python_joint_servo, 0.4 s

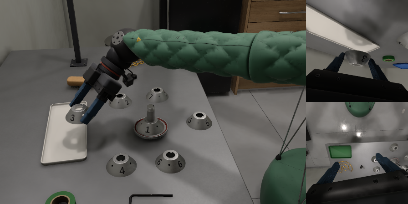R joints 113 52 -91 121 -69 97 -109, 612 -192 315, 0 0 -100, 0 100 0, 110. L joints 93 24 -102 78 49 -68 82, 1052 91 89, 68 18 -71, -26 97 0, 73. Torso joints 543. Camera 1054 803 556, -22 -81 -54, -96 27 -1
right.servo_j([1.969, 0.906, -1.581, 2.120, -1.210, 1.698, -1.906])
right.gripper.move(0.110)
left.servo_j([1.619, 0.417, -1.775, 1.365, 0.859, -1.184, 1.429])
left.gripper.move(0.073)
torso.move(0.543)

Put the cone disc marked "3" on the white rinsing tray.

right.servo_j([1.971, 0.905, -1.578, 2.118, -1.207, 1.701, -1.905])
left.servo_j([1.556, 0.371, -1.788, 1.229, 0.837, -1.037, 1.345])
left.gripper.move(0.069)
torso.move(0.541)
